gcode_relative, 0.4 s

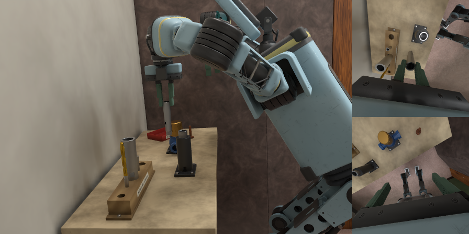R 363 -40 328, 0 0 -100, 0 -100 0, 110. L 403 343 271, 0 1 -100, -97 -26 0, 23. Base. Camera -49 1241 445, 42 -88 -22, -91 -41 -8

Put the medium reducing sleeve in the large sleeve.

T2 G91 G1 X-13.4 Y-65.8 Z5.7 A0.0 B0.0 C0.0 S0.0
